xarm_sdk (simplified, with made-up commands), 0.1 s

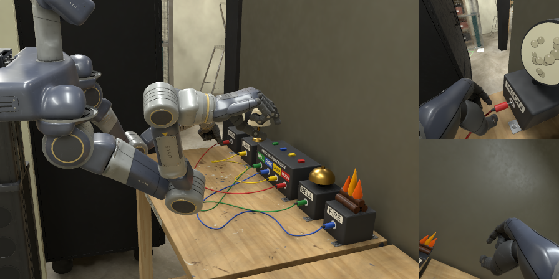R 498 -317 390, 72 0 -69, 69 0 72, 14, tips 15 26 124, 15 68 125, 7 43 74, -10 40 66, -22 39 59. L 603 554 44, 50 7 -87, 14 -99 0, 11, tips 15 -29 124, 15 -66 125, 6 -44 70, -10 -40 63, -22 -40 56. Base. Camera 186 -1174 676, 20 92 -33, 98 -21 2
right.set_servo_cartesian([498.4, -316.6, 389.5, 133.6, 0.2, 90.1])
right.set_gripper_position(128)
right.move_thumb(15.2, 26.1, 124.3)
right.move_index(15.2, 67.8, 125.1)
right.move_middle(6.6, 43.2, 73.6)
right.move_ring(-9.8, 40.4, 65.9)
right.move_little(-21.6, 38.7, 59.3)
left.set_servo_cartesian([603.4, 554.5, 43.7, 180.0, -30.1, 8.3])
left.set_gripper_position(94)
left.move_thumb(14.8, -29.3, 123.7)
left.move_index(15.1, -65.8, 125.2)
left.move_middle(6.2, -43.9, 69.5)
left.move_ring(-10.1, -40.1, 62.5)
left.move_little(-21.7, -39.9, 56.0)
base.move(0.0, 0.0, 0.0)

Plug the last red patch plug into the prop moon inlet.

right.set_servo_cartesian([498.7, -316.5, 389.3, 133.7, 0.1, 90.1])
right.move_thumb(15.2, 26.2, 124.3)
right.move_index(15.4, 68.3, 125.0)
right.move_middle(6.5, 42.9, 73.0)
right.move_ring(-9.9, 40.1, 65.2)
right.move_little(-21.1, 39.5, 58.8)
left.set_servo_cartesian([603.9, 554.3, 43.8, 180.0, -30.1, 8.2])
left.set_gripper_position(83)
left.move_thumb(14.8, -30.3, 124.7)
left.move_index(14.8, -62.9, 125.6)
left.move_middle(6.4, -43.7, 72.7)
left.move_ring(-10.1, -40.3, 65.3)
left.move_little(-21.7, -39.8, 57.7)
base.move(0.1, 0.0, 0.0)
